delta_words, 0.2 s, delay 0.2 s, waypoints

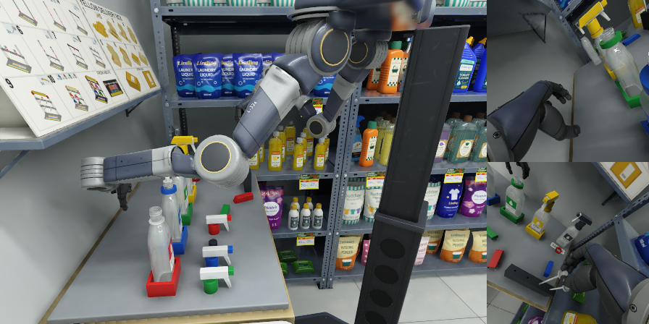R 7 265 1158, -1 100 0, -100 -1 -6, 8, tips 15 36 124, 24 57 125, 7 61 126, -10 40 60, -21 40 54. L -370 391 719, -9 94 32, 27 34 -90, 57, tips 15 -11 125, 24 -83 126, 6 -83 126, -10 -40 66, -21 -39 59. Base. Camera 563, 0 36 93, 100 1 0

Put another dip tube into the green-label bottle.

R left 28 up 64 near 40 tipaway 0 close 8t501509497i499496498m500494497r500500499l500501498 L right 0 tipaway 0 open 1t500500500i500500500r500500500l500500500 B500500499
